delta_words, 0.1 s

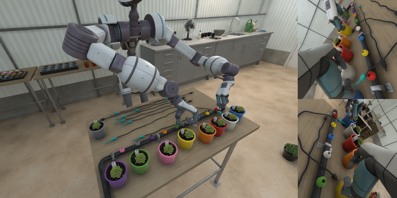R 202 555 566, 0 96 -30, 100 3 8, 14, tips 24 34 133, 26 83 135, 9 54 93. L 486 544 726, 24 93 -28, 70 4 71, 18, tips 24 -31 133, 25 -86 135, 9 -54 93. Base. Camera 637, -2 54 84, 100 3 0

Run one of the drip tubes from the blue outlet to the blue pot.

R right 2 down 29 near 4 tipaway 1 ccw 4 tipright 1 open 1t500500500i500500500m500500500 L right 2 down 27 tipnear 1 cw 6 tipright 3 close 1t500500500i500500500m500500500 B500500500
